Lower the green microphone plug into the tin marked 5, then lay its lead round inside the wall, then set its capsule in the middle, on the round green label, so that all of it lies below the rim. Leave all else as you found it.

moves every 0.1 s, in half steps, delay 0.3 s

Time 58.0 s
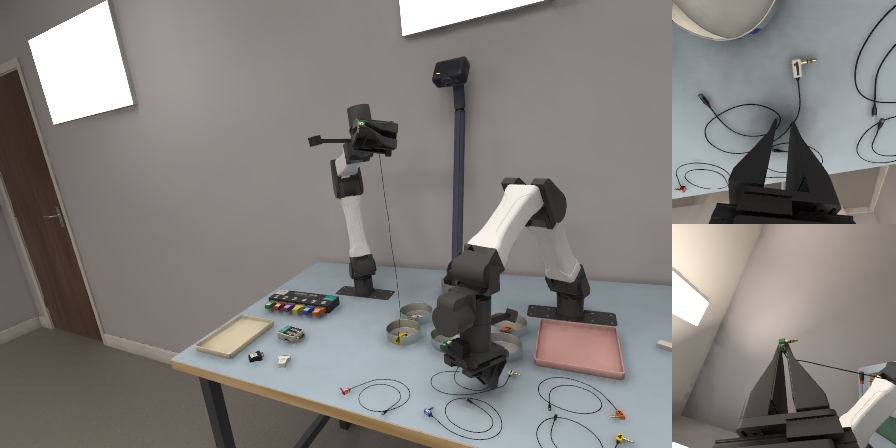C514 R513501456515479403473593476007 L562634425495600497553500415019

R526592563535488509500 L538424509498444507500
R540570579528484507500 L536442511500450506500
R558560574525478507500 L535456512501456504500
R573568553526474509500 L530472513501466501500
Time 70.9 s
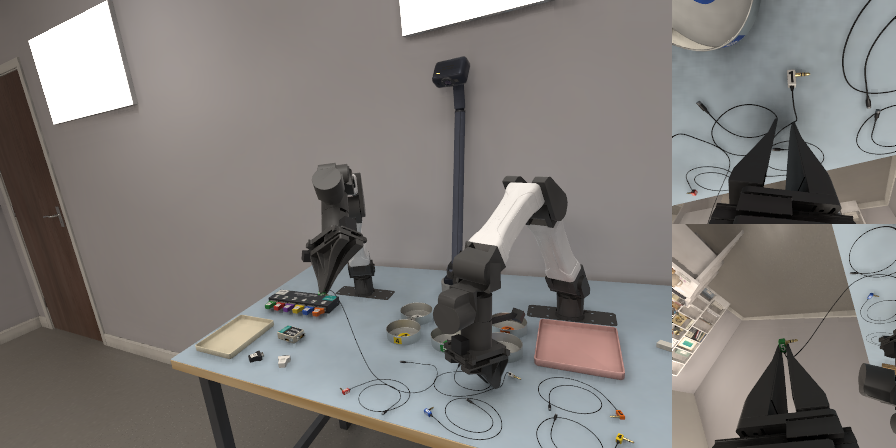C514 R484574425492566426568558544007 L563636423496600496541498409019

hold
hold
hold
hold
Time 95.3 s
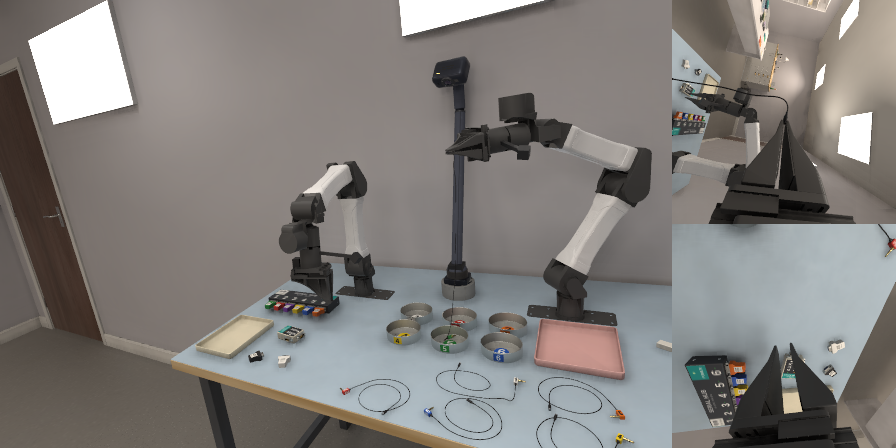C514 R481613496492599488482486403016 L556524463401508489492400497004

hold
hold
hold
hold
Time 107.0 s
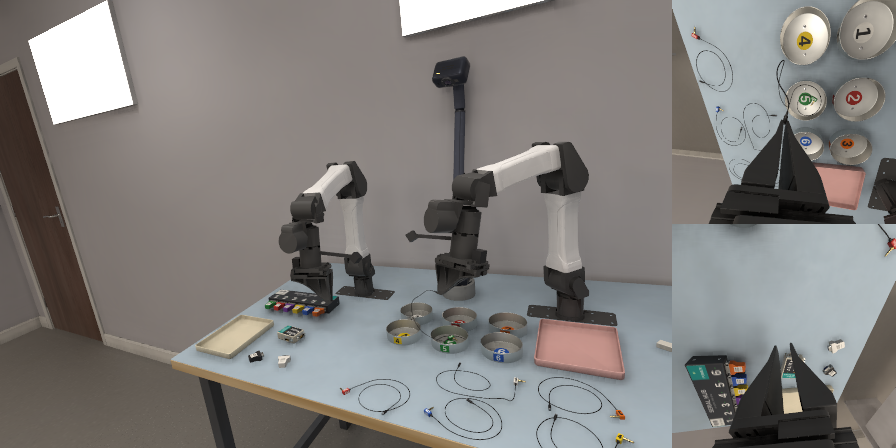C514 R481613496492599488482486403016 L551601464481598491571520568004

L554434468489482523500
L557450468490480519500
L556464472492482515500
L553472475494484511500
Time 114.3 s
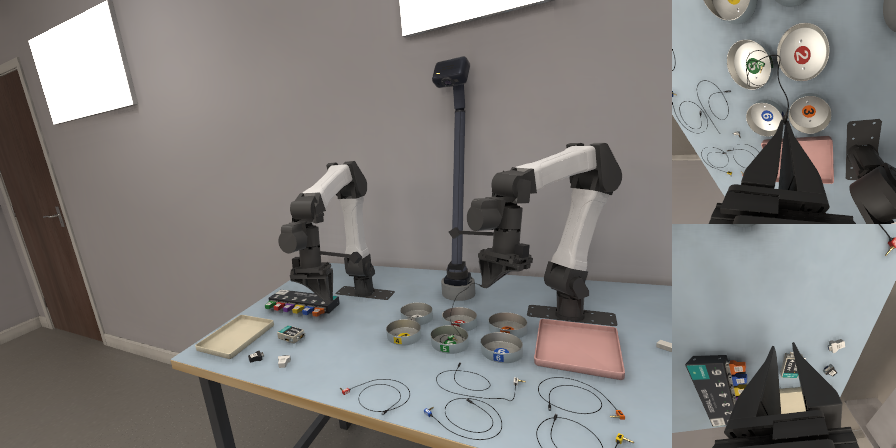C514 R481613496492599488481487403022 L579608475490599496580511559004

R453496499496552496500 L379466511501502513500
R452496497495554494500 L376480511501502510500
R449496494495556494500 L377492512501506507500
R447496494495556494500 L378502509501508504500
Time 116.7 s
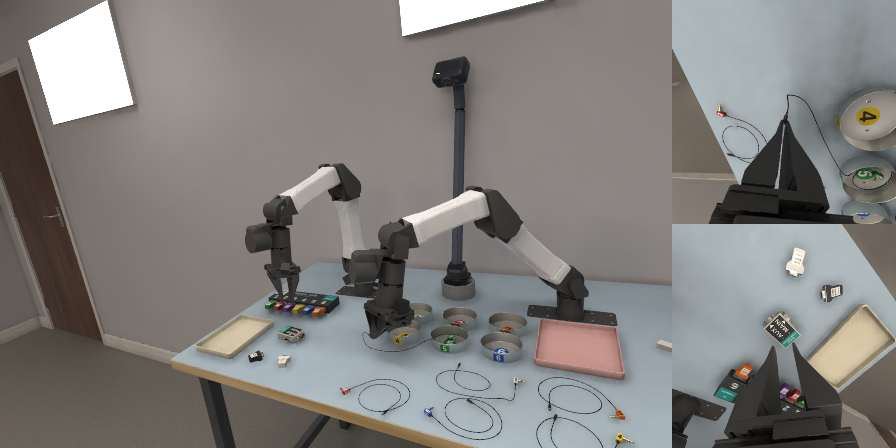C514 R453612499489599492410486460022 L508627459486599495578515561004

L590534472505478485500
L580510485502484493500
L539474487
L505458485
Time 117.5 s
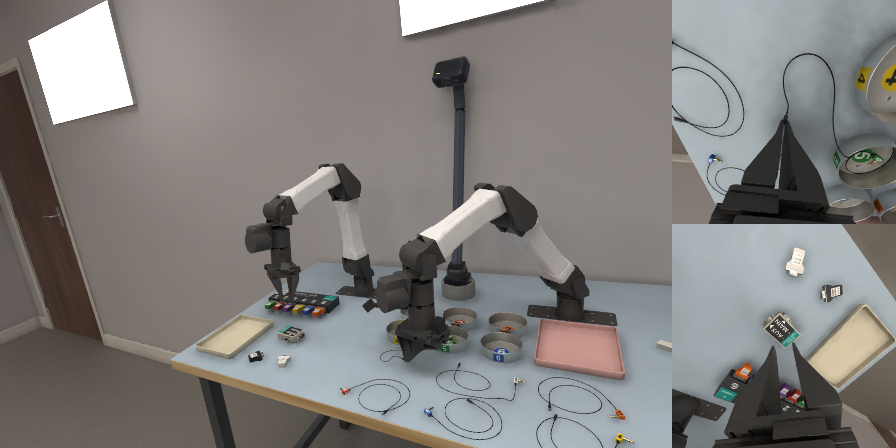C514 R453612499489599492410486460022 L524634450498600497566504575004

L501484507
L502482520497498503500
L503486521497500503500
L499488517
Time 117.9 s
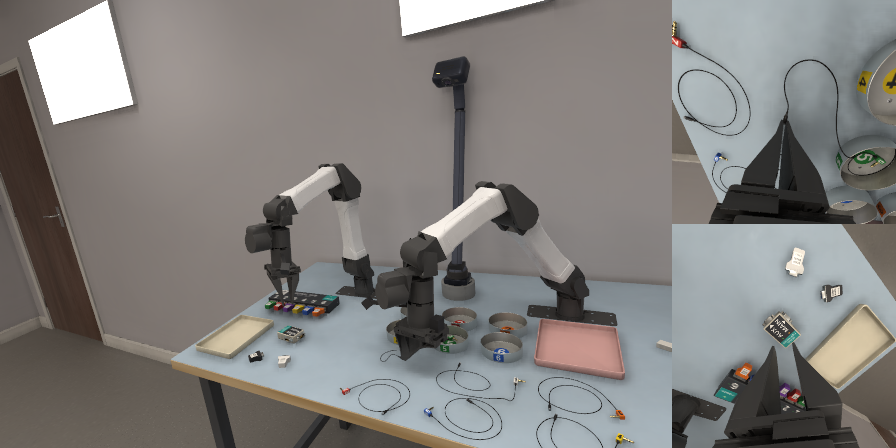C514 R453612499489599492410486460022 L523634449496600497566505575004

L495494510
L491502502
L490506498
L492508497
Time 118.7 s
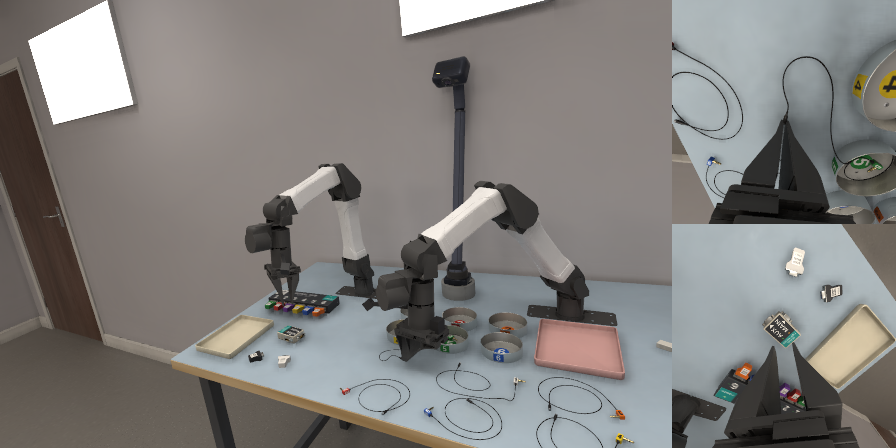C514 R453612499489599492410486460022 L524636452496600497567505574004

hold
hold
L503486495499498499500
L509470489499498496500
L518466490
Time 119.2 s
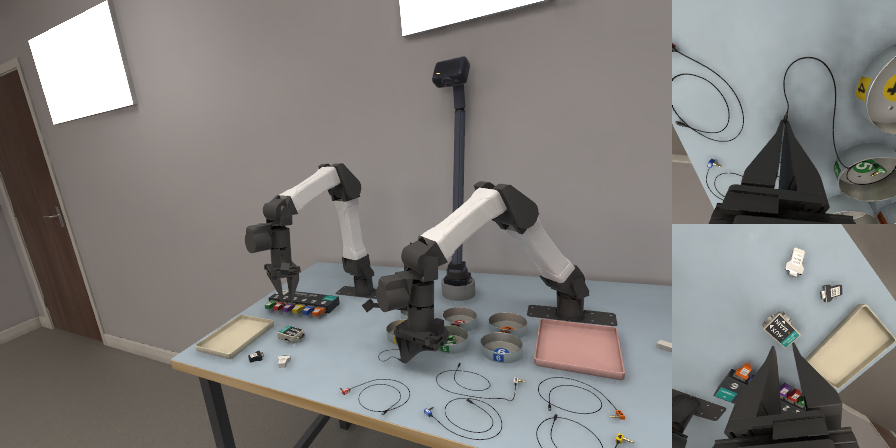C514 R453612499489599492410486460022 L523637452495600496567506574004

L523466493
L514476495497500503500
L504482496
L500488494495500507500
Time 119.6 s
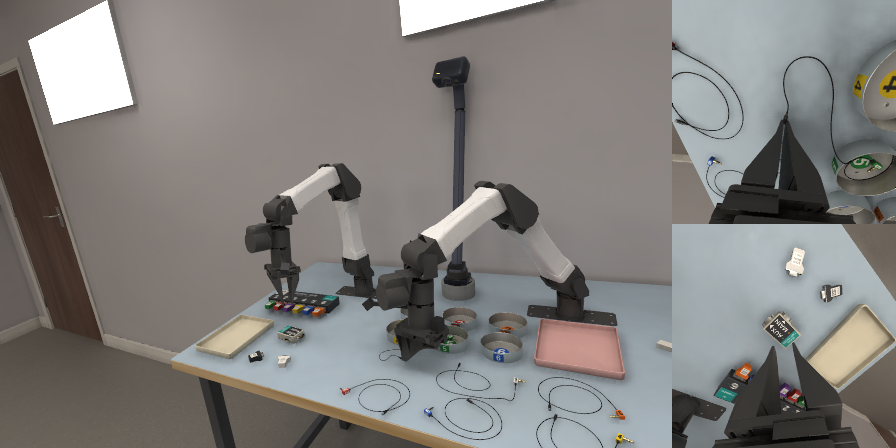C514 R453612499489599492410486460022 L524635451497600497566504575004

L498496494
L499500493
L499498493
L493494493
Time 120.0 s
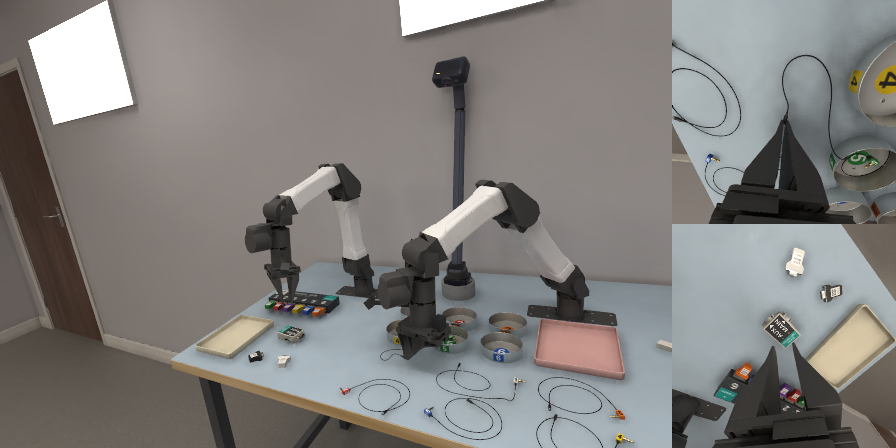C514 R453612499489599492410486460022 L525635452497600497566504575004

L491492492
L491496492
L495500494
L498500494
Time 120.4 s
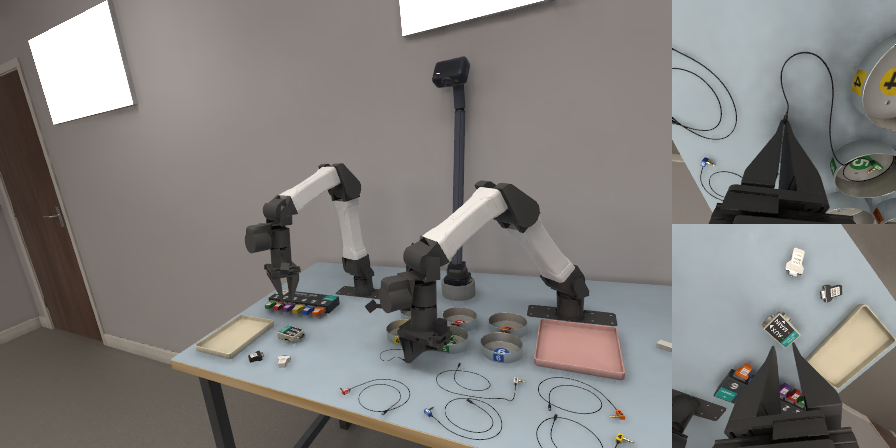C514 R453612499489599492410486460022 L525637452497600497566505575004

L499500496
hold
hold
L498494494
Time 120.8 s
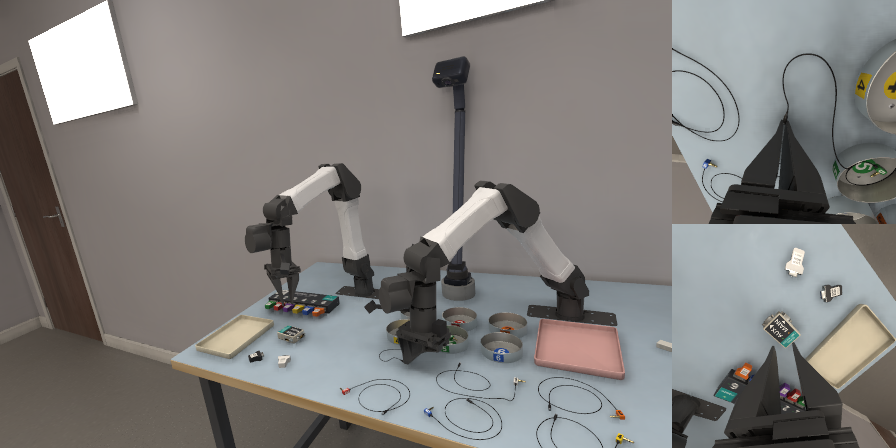C514 R453612499489599492410486460022 L525638452496600496566506575004

L498490494
L496484493
L495476494
L495474494
L493470493
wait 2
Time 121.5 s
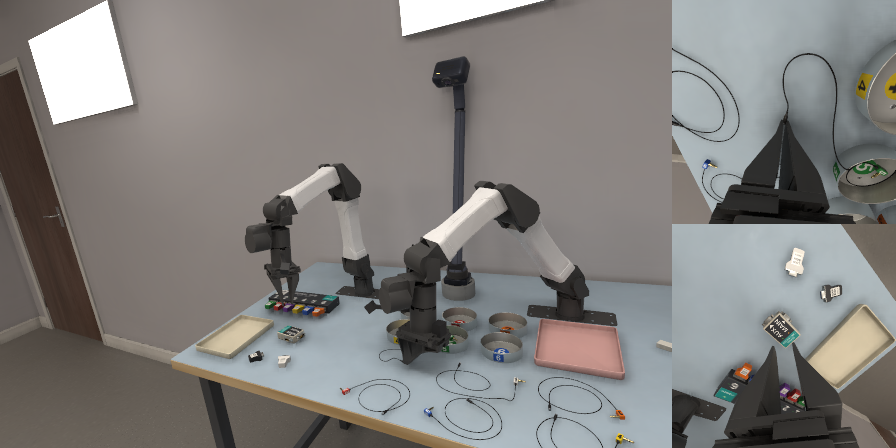C514 R453612499489599492410486460022 L524637452495600496566506575004

hold
L499486496
L497490497497500500500
L497508500499500499500
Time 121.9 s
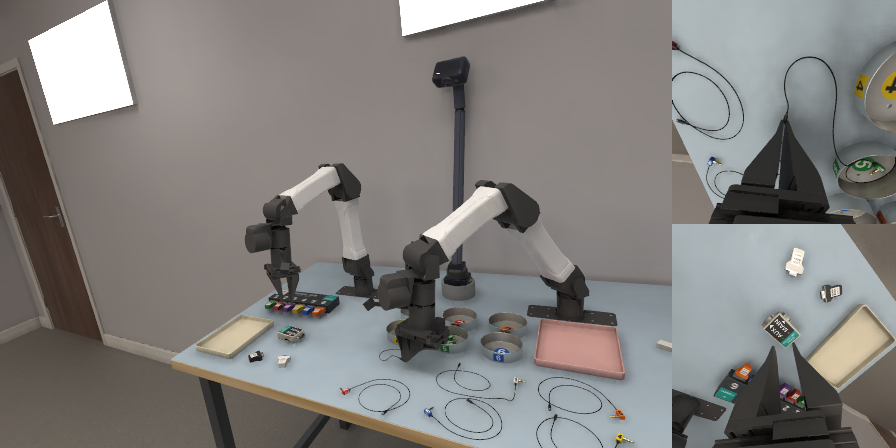C514 R453612499489599492410486460022 L524636451495600496566506575004

L500526503500498494500
L499536501
L500544500
L500548500500498494500
L500544500
L501540501
L504538502
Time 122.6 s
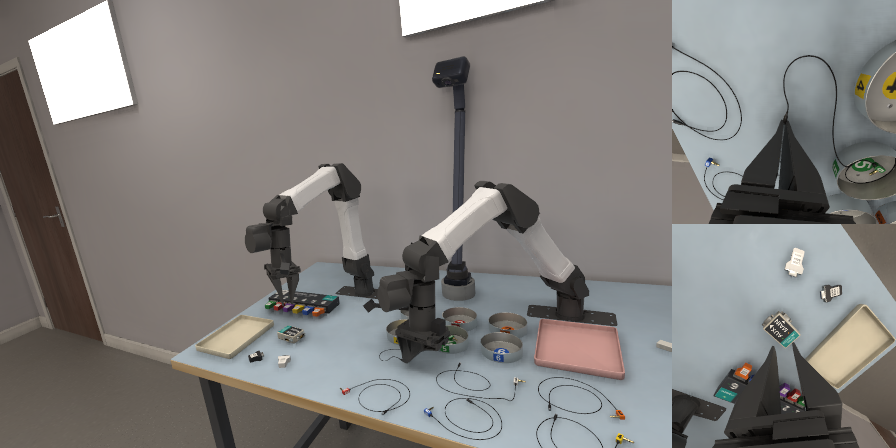C514 R453612499489599492410486460022 L524638452496600497566505575004

hold
hold
L504538502500500494515
hold
L507538505502500493500
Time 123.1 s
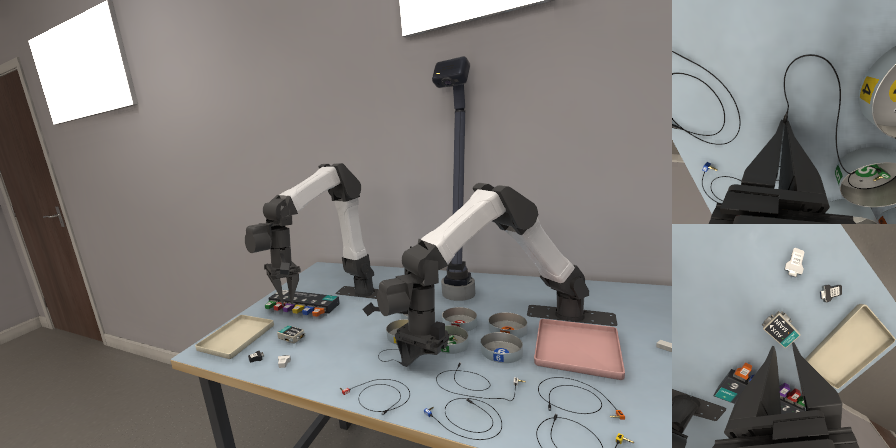C514 R453612499489599492410486460022 L524639452496600497566505575004

hold
R492498494497504500497 L507532505
L503510503502506493500
L499484499500516494500
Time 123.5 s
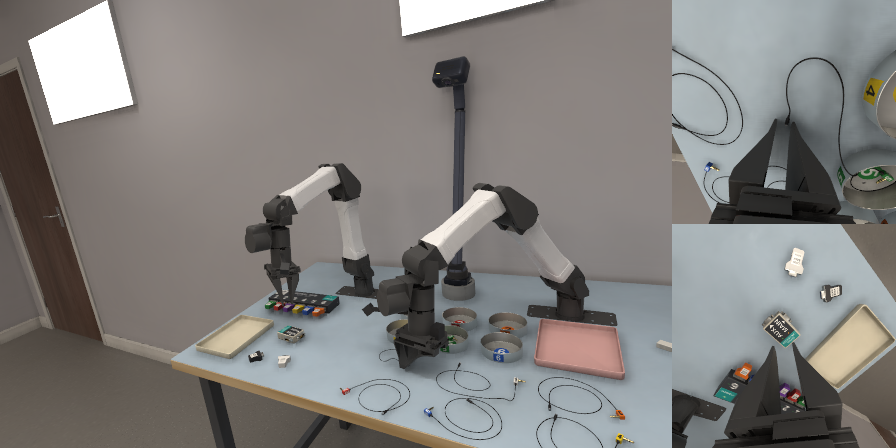C514 R453612499489599492410486460022 L523639451495600496566506575019

L497464497498534494500
L499448496496556498500
L507438496493578498500
L519442497492596497500
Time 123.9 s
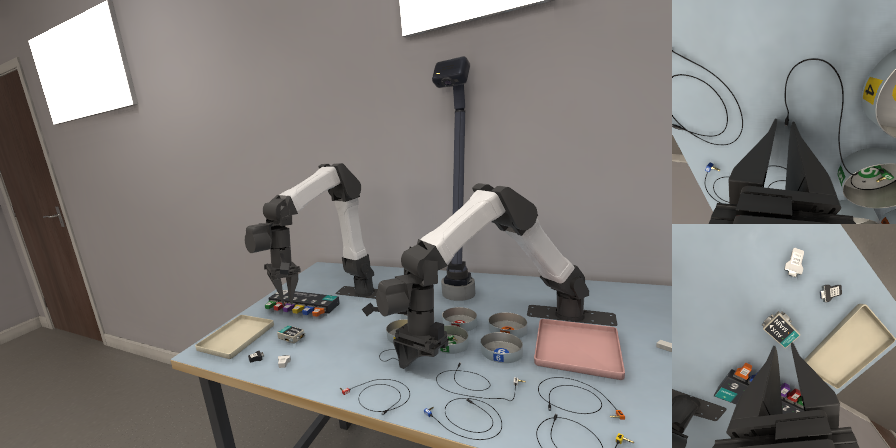C514 R453612499489599492409486460019 L522637451496600496569506572019

L529446496491608492500
R495500494 L537450491489616494500
R502500487499500499500 L545456487488620492500
R515504481499494499500 L553464485488622489500
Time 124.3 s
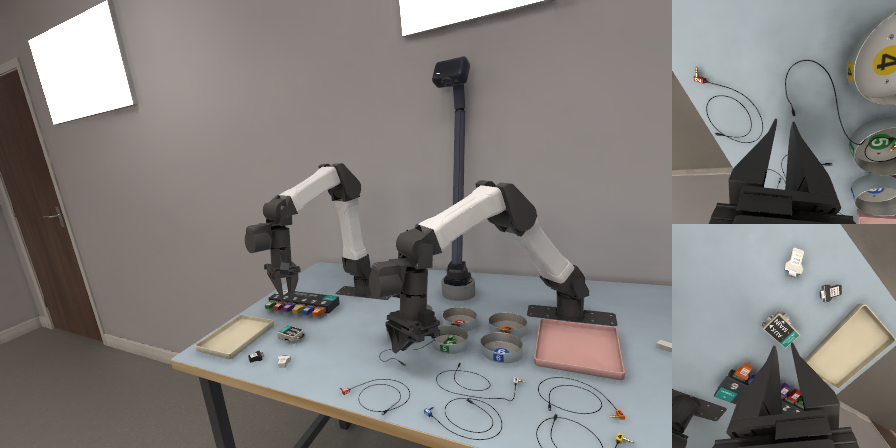C514 R453612499489599492409486460019 L520626450490599494589512544019

R540506467499484499500 L559468482487622488500
R567510452499474499500 L561470478485622489500
R595514435499462499500 L568474474485622489500
R615520428500456497500 L576476471484622490500
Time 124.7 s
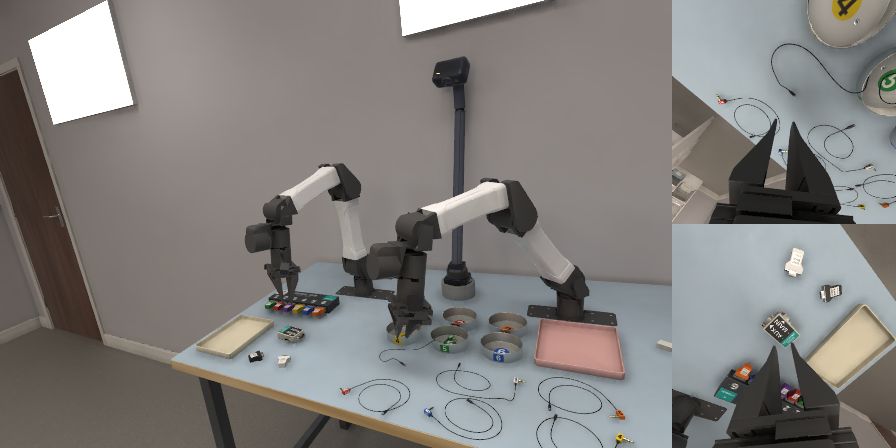C514 R454612498489599492410486458019 L524617448486599492599514494019

R625524424500452497500 L579468465481622493500
R628526422501452499500 L585458460480622496500
R629532423503452497500 L589450456479624500500
R628536424503454497500 L590450447476624503500
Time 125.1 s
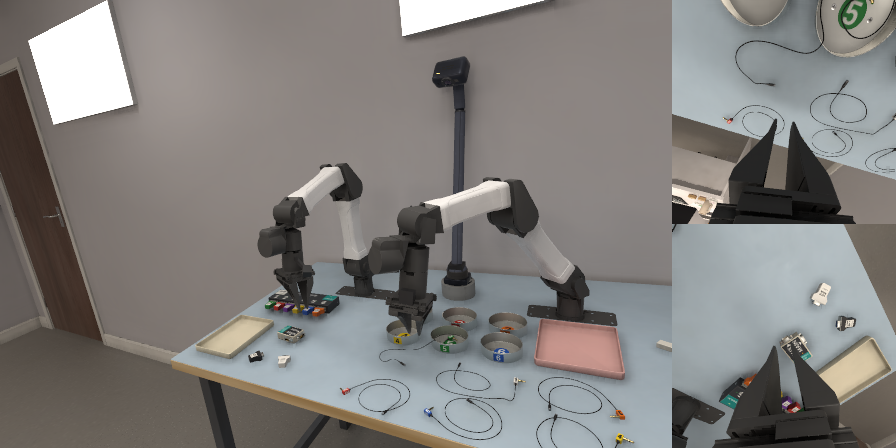C514 R469613488491599489421487440019 L533616445487599493583506445019

R624534423503456497500 L596458442476622503500
R622526414500458500500 L603468438473622500500
R619524405499460501500 L609476433472622498500
R618528404496462501500 L614480429470622497500
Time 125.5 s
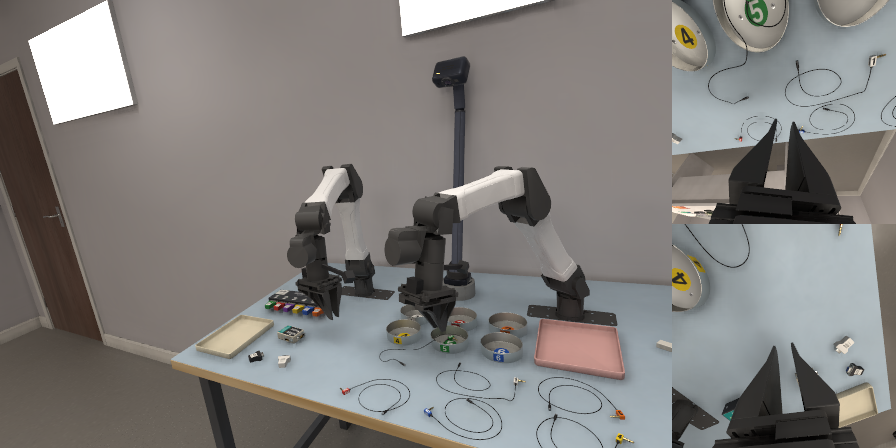C514 R489619478496600491440491421019 L547611440486599492545499410019

R615536409499466501500 L618482428469622495500
R609542415500470503500 L619482427468622494500
R597544422500478503500 L621486428466618492500
R578544431500484503500 L616490429467612489500
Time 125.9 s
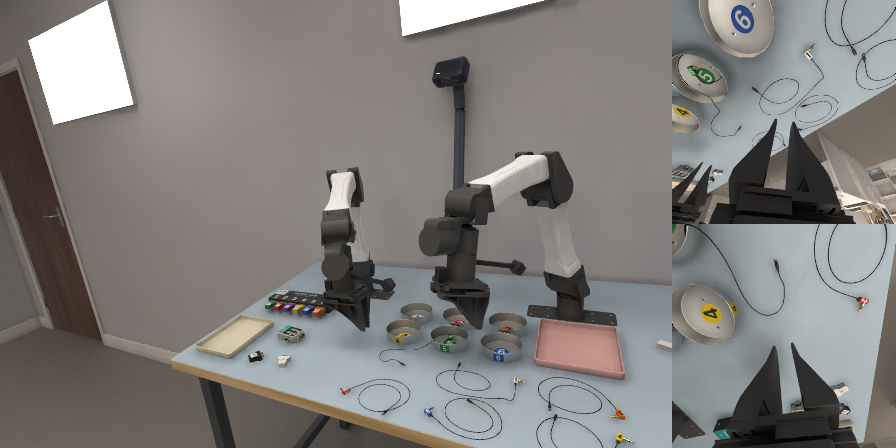C514 R508622466498600491458491409019 L565610432485598489496488401019

R553542448500492503500 L605496437471602488500
R528536462501496504500 L587496447474590488500
R512526474 L558496460478574490500
R503516482498502504500 L534496472483558493500
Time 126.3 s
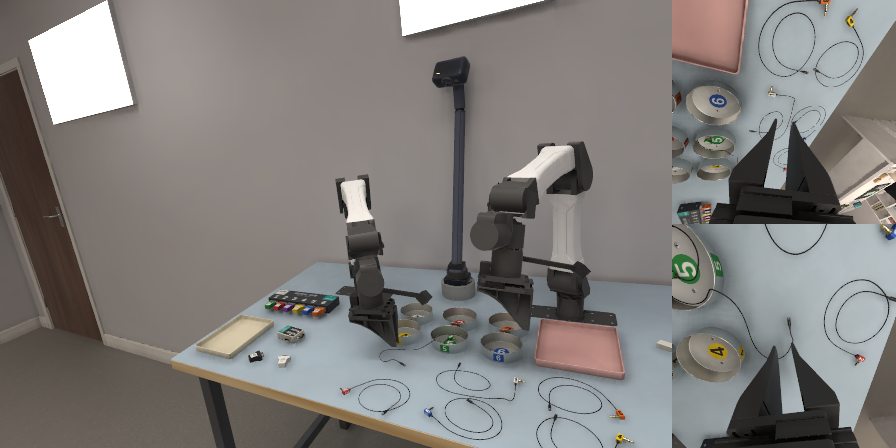C514 R522628456500600492470492405019 L585609423484597484452478415019

L514494482
L501496489492528499500
hold
L497498497
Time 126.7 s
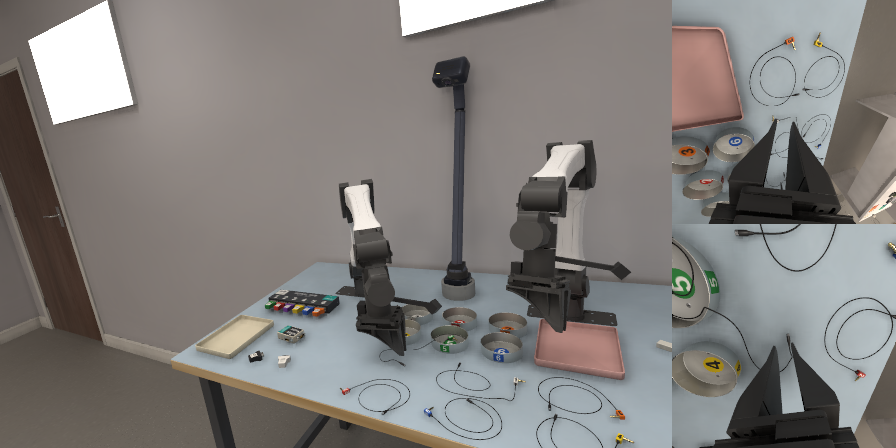C514 R523631454499600493471493405019 L594609419485597481430476433019

hold
hold
hold
hold
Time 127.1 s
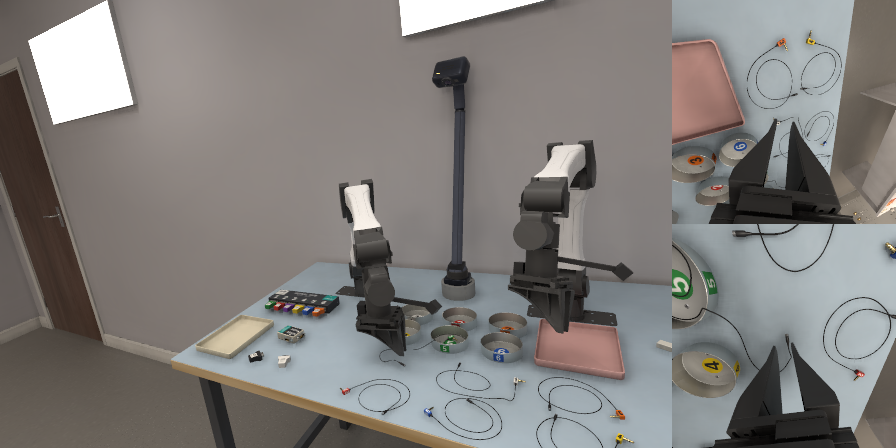C514 R523631454499600492470492405019 L594609418484597480426475438019

hold
hold
hold
hold
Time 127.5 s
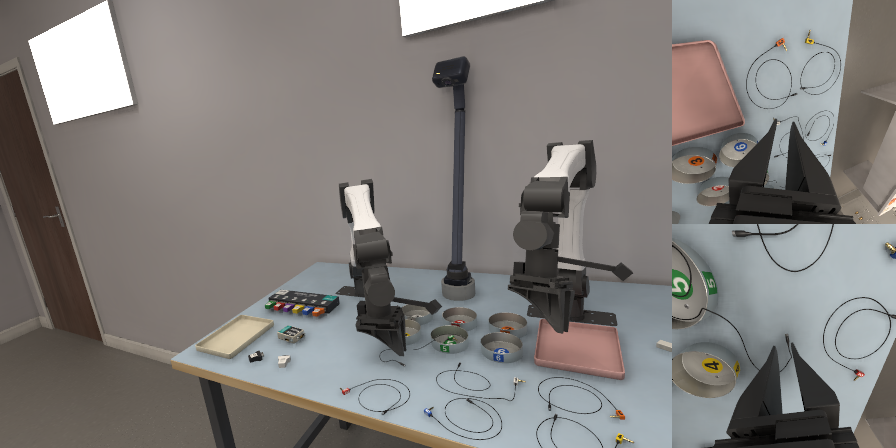C514 R523631454499600492470492405019 L594609418484597480425475438019

hold
hold
hold
hold
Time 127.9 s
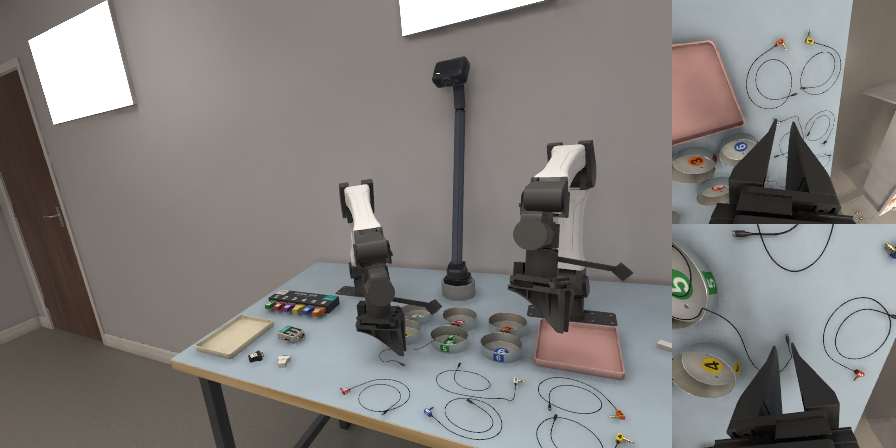C514 R523631454499600492470492405019 L594609418484597480425475438019

hold
hold
hold
hold
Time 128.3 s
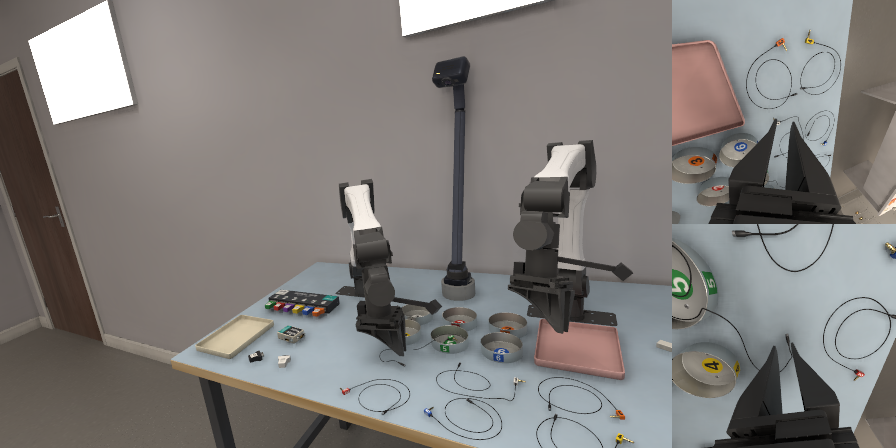C514 R523631454499600492470492405019 L594609418484597480425475438019

R486514491503500503500
R476522491504500504500
R474530491505500506500
R479534494
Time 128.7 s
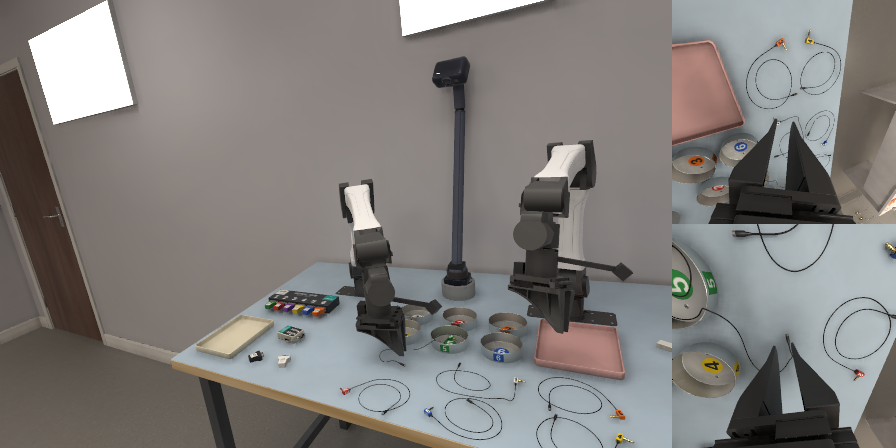C514 R523631454499600492470492405019 L594609418484597480425475438019

R483536496
R489536496503498503500
R492540497
R492546499
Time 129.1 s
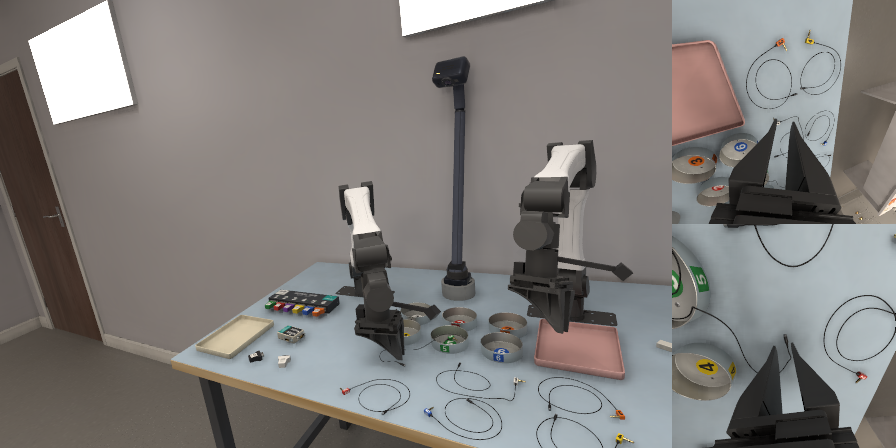C514 R521634454497600495470494405019 L594609418484597480425475438019

R493548504
R493544504
R491534502
hold
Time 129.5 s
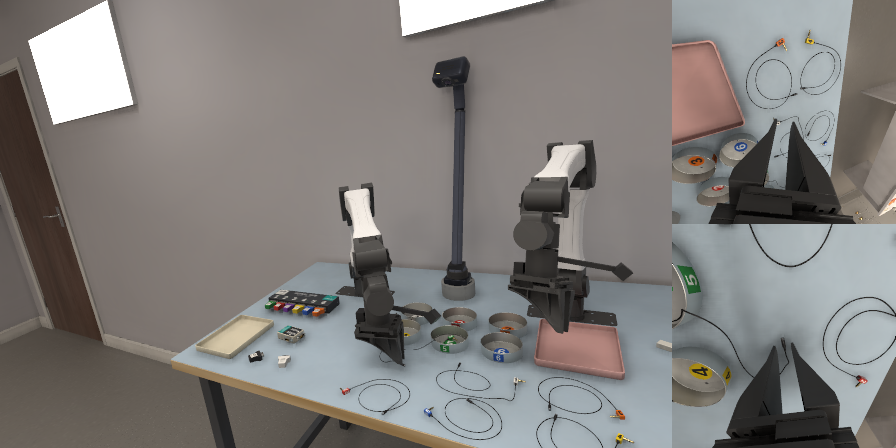C514 R521637453497600494470493405019 L594609418484597480425475438019

hold
R491522502
R494520502
R500506500501502501500
R507492499
R516490494
R522490489
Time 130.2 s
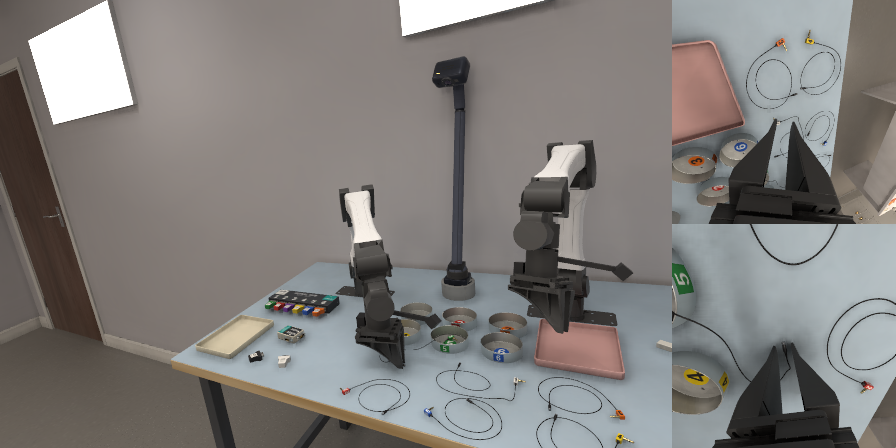C514 R521638453497600494471493405019 L594609418484597480425475438019

R518496481499504501500
R510508481499504501500
R501522489
R496528493501504501500
R498524491
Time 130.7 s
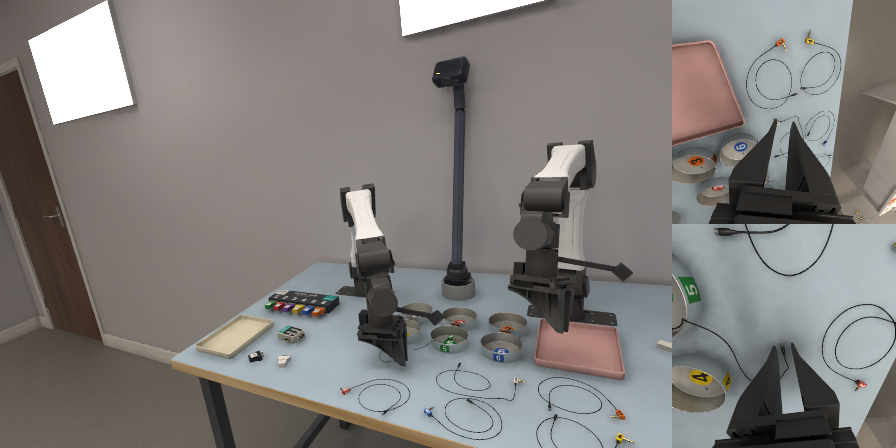C514 R524636451498600492470492405019 L594609418484597480425475438019

hold
hold
R497518497
hold
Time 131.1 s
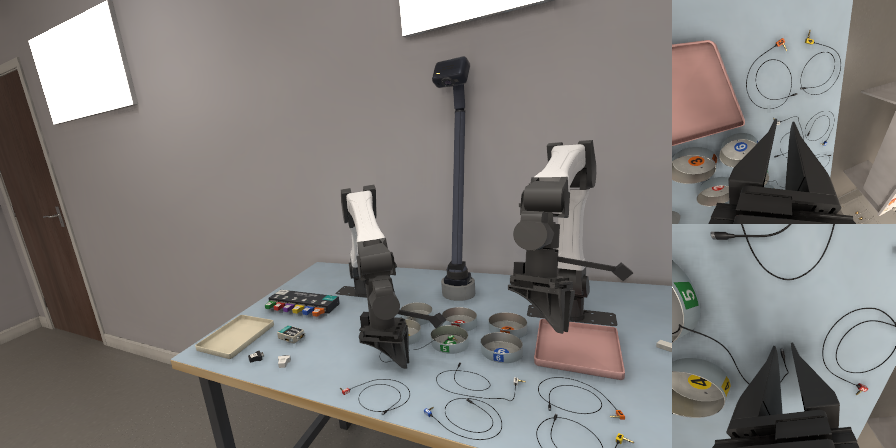C514 R524637451498600492470492405019 L594609418484597480425475438019

hold
R487506509499502501500
R478498514496502501500
R476496516
R478490511
R481492506496500501500
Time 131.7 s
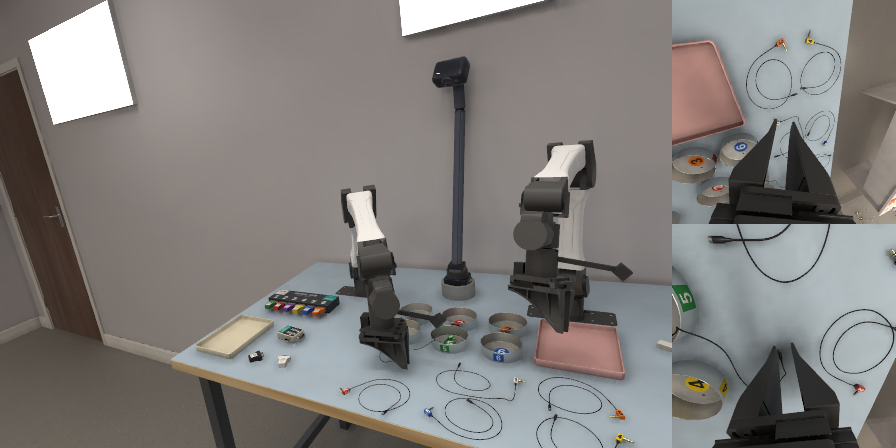C514 R523638450498600491469491405019 L594609418484597480425475438019

hold
R489492502
hold
R489492502497500503487
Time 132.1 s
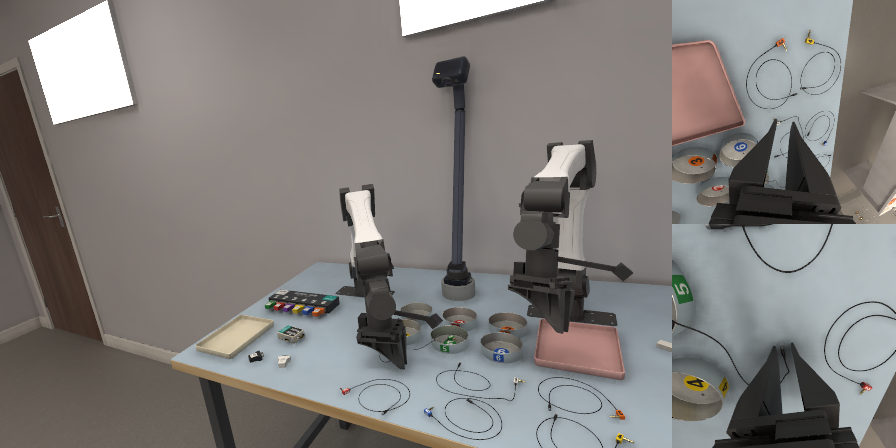C514 R522638452498600491469491406019 L594609418484597480425475438019

hold
hold
R490492501497500503497
hold
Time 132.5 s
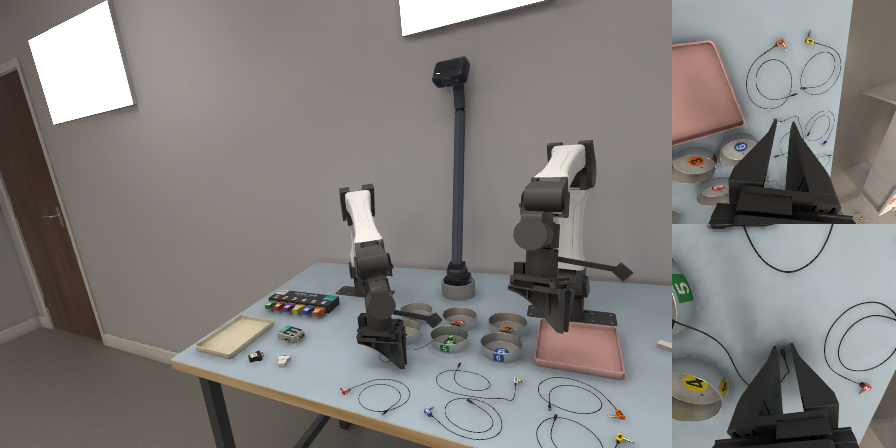C514 R522638452498600490469490405004 L594609418484597480425475438019

hold
R490492501497500503507
hold
hold
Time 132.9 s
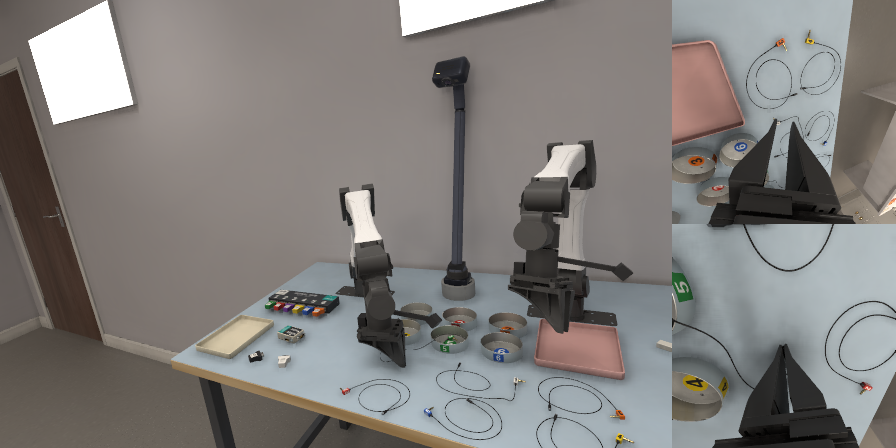C514 R522638452498600490469490405004 L594609418484597480425475438019

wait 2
R491476502
R493458504497498503500
R494434508499494501500
R495408510497490503500
R497386505494486502500
R495374510493482501500
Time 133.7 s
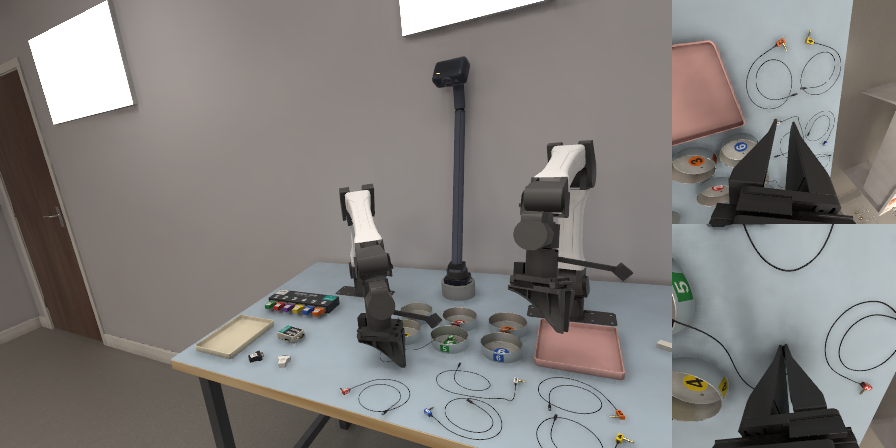C514 R522638453498600491469491405004 L594609418484597480425475438019

R493374519493478501500
R491380529494474502500
R486384536493472504500
R484386536487470503500
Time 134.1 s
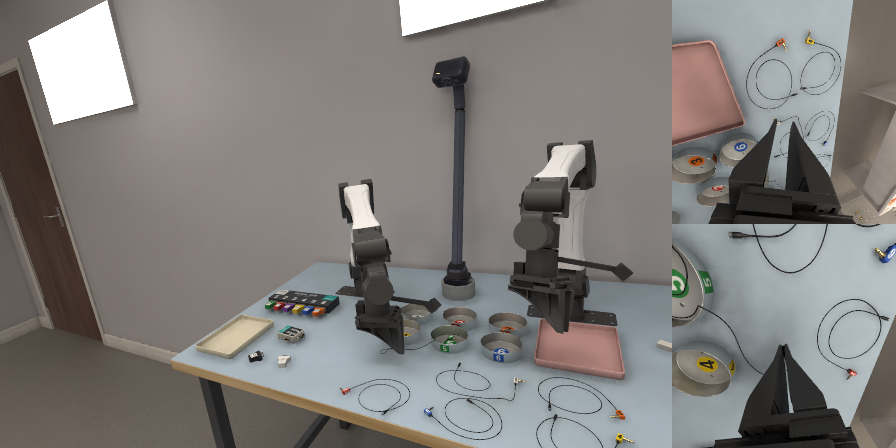C514 R522625452498599488474488404004 L594609418484597480425475438019

R484386536483464505500
R482386534477458507500
R487386530474450510500
R496390525471440512500
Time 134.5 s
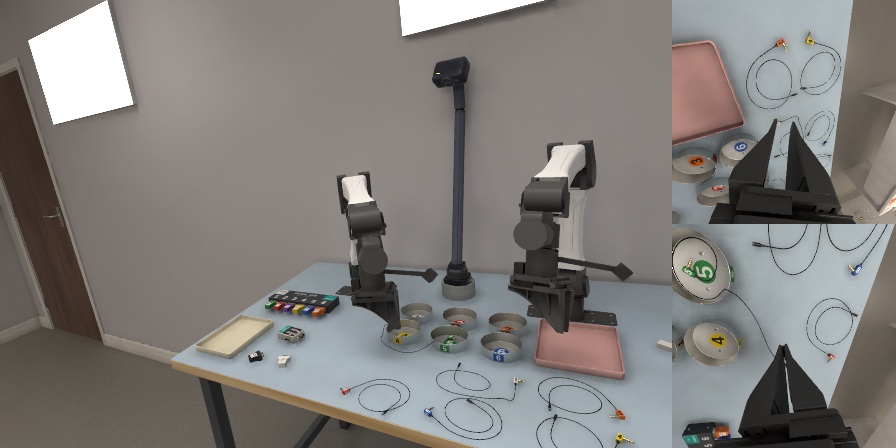C514 R521611455498599484485484402004 L594609418484597480425475438019

R516398515471422518500
R537410505472406522500
R563432493477396525500
R583456485484394527500
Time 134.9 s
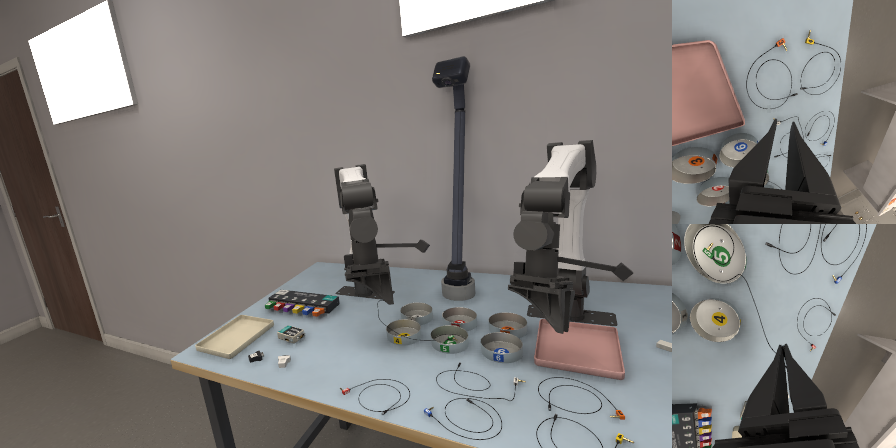C514 R519597458498596473506473404004 L594609418484597480425475438019

R586488480493406525500
R572518482501424523500
R543530494507448517500
hold
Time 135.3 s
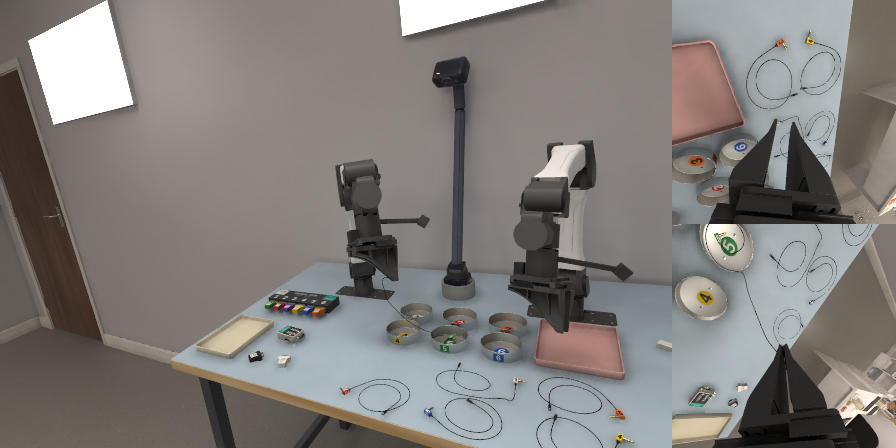C514 R527584455502590457548462421004 L594609418484597480425475438019

hold
R504502507
hold
hold
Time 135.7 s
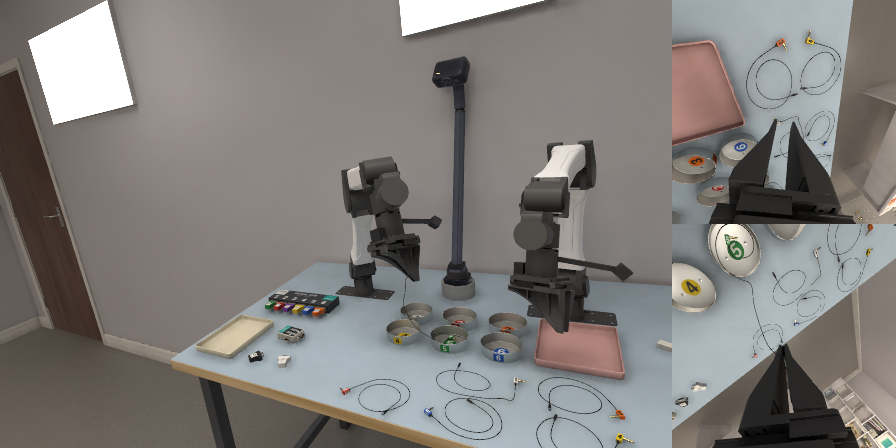C514 R534587453505591459569467435004 L594609418484597480425475438019

R517504504500480506500
R532508503498462510500
R553512506495438518500
R573518507493418525500
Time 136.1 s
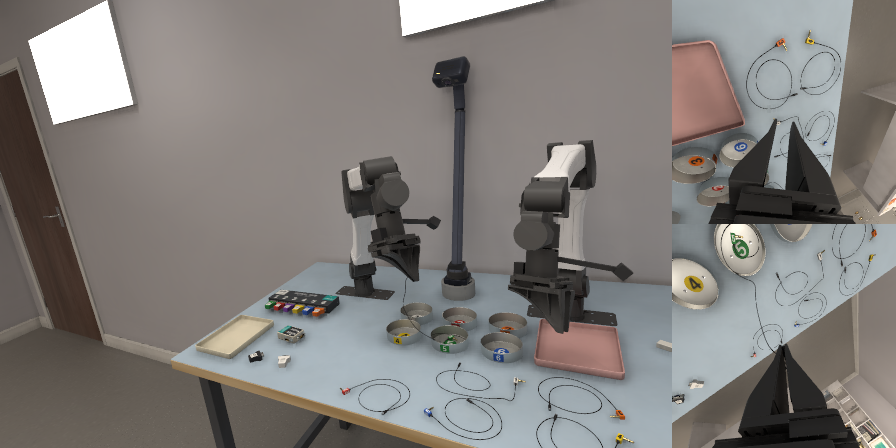C514 R534587454505591460570468436004 L594609418484597480425475438019

R583526509491404529500
R585530508488396532500
R580530509487392533500
R576526510484390533500
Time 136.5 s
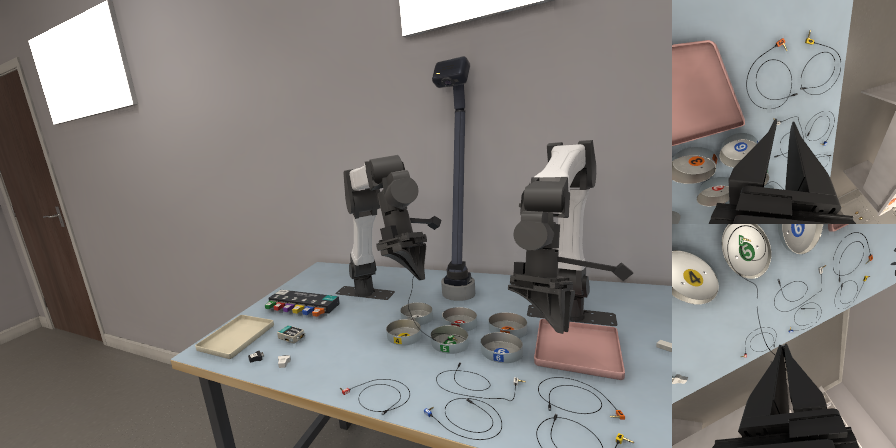C514 R541588455508591459585472456004 L594609418484597480425475438019

R573524513484388533500
R571524517487386533500
R569526524489386533500
R565528531491384535500
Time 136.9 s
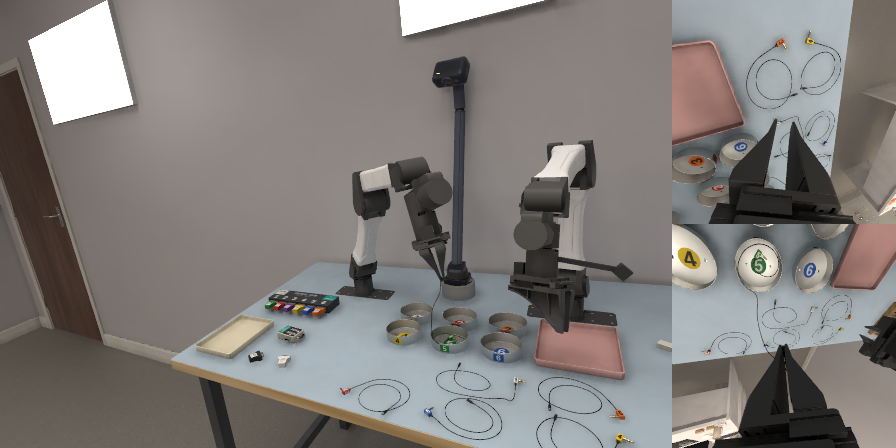C514 R552592459514591461599485501004 L594609418484597480425475438019

R558532542495382537500
R551532551499382538500
R539540559503382540500
R524550567509384543500
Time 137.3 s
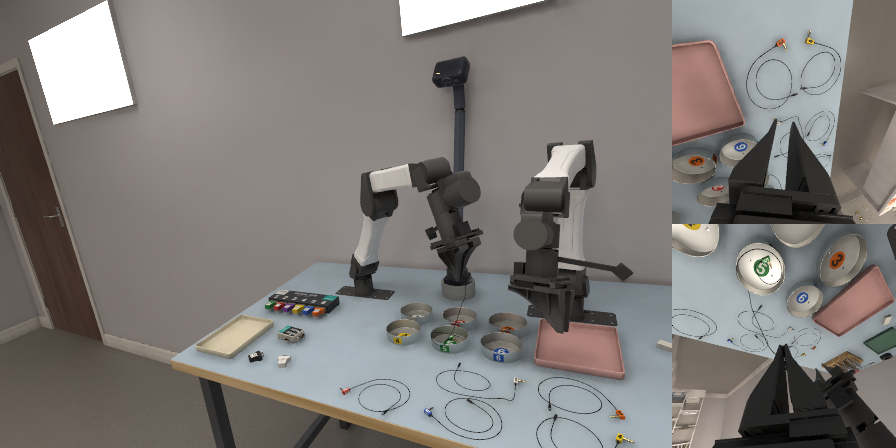C514 R563594463519592464587501550004 L594609418484597480425475438019

R507560571513392542500
R491558572514400541500
R476550567514410533500
R464534559511420525500
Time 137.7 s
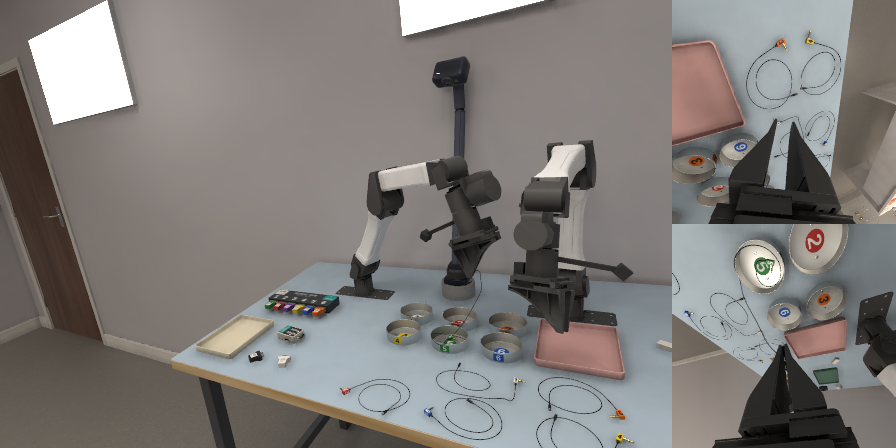C514 R570597470520594473550514585004 L594609418484597480425475438019

R454520551507430517500
R451514544504438510500
R448520532502446506500
R448526522501452504500
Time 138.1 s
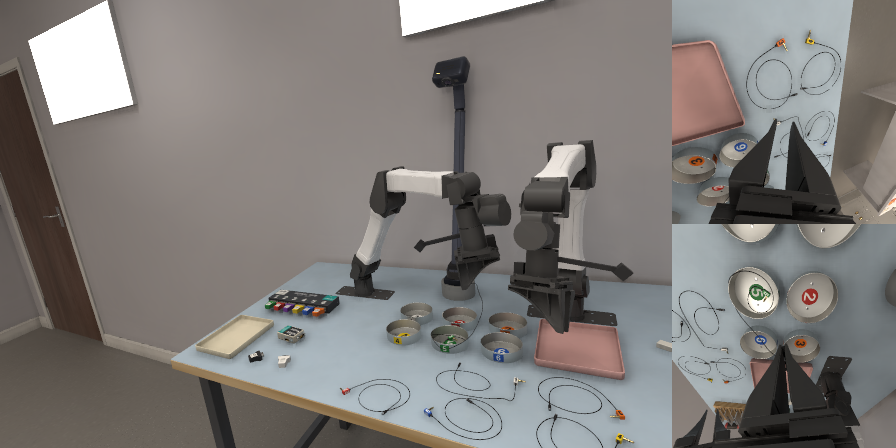C514 R567608480509599489511510599004 L594609418484597480425475438019

R447532509500460503500
R442534498499468499500
R437532486497476497500
R436528479495478494500
